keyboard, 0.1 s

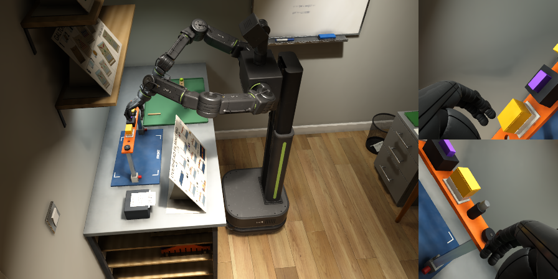R -336 1103 1520, -6 99 13, -95 -2 -30, 37, tips 13 15 105, 20 64 106, 6 65 106, -9 34 55, -18 33 50. L -366 1051 1249, 0 96 -27, 100 2 8, 39, tips 12 -13 104, 20 -65 106, 6 -65 106, -9 -34 55, -18 -33 50. Base. Camera 1386, -1 69 72, 100 2 0

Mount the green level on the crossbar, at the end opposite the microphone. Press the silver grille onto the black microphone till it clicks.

R> a2 f22 w9 i1
